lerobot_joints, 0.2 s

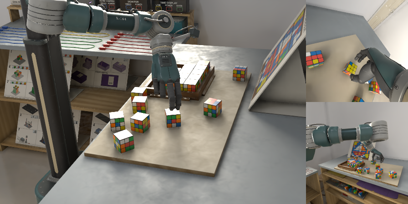R joints 95 56 -109 102 54 -88 113, 561 -319 88, 0 0 -100, 48 -88 0, 51, tips 15 14 124, 24 80 125, 6 80 126, -10 40 66, -22 39 60. Torso joints 639. Base. Camera 942 -1360 657, -35 82 -46, 93 36 -6
{"j1.pos": 94.7, "j2.pos": 56.2, "j3.pos": -109.0, "j4.pos": 102.1, "j5.pos": 53.8, "j6.pos": -87.7, "j7.pos": 112.5, "grip.pos": 53, "thumb_x.pos": 15.0, "thumb_y.pos": 13.9, "thumb_z.pos": 124.2, "index_x.pos": 23.9, "index_y.pos": 79.6, "index_z.pos": 125.3, "middle_x.pos": 6.5, "middle_y.pos": 79.5, "middle_z.pos": 125.5, "ring_x.pos": -10.0, "ring_y.pos": 40.1, "ring_z.pos": 66.1, "little_x.pos": -21.7, "little_y.pos": 39.1, "little_z.pos": 59.6, "t1.pos": 638.8, "forward.pos": 0.0, "left.pos": 0.0, "turn_left.pos": 0.0}

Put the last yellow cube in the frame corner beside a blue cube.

{"j1.pos": 94.5, "j2.pos": 56.0, "j3.pos": -108.8, "j4.pos": 101.6, "j5.pos": 54.2, "j6.pos": -88.5, "j7.pos": 113.4, "grip.pos": 53, "thumb_x.pos": 15.1, "thumb_y.pos": 13.7, "thumb_z.pos": 124.3, "index_x.pos": 23.9, "index_y.pos": 80.2, "index_z.pos": 125.3, "middle_x.pos": 6.5, "middle_y.pos": 79.6, "middle_z.pos": 125.5, "ring_x.pos": -9.9, "ring_y.pos": 40.4, "ring_z.pos": 65.7, "little_x.pos": -21.5, "little_y.pos": 39.1, "little_z.pos": 59.7, "t1.pos": 638.8, "forward.pos": 0.0, "left.pos": -0.1, "turn_left.pos": 0.0}
